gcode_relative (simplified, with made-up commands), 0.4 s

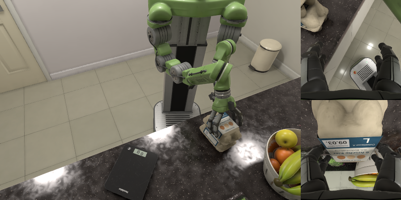R 630 77 132, 43 21 -88, -42 91 1, 111, tips 18 -64 147, 18 63 147, -18 63 147, -18 -63 147. L 380 31 83, 46 -39 -80, -64 -77 0, 126, tips 18 74 147, 18 -74 147, -18 -74 147, -18 74 147. Camera 1111 -242 860, -66 -1 -75, 0 100 -1

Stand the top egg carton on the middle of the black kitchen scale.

T1 G91 G1 X-0.2 Y0.9 Z-18.1 A0.0 B0.0 C0.0 S92.6
T1 M100 (thumb) 0.0 10.8 1.4
T1 M100 (index) 0.0 -16.4 1.5
T1 M100 (middle) 0.0 -16.2 1.6
T1 M100 (ring) 0.0 16.2 1.6
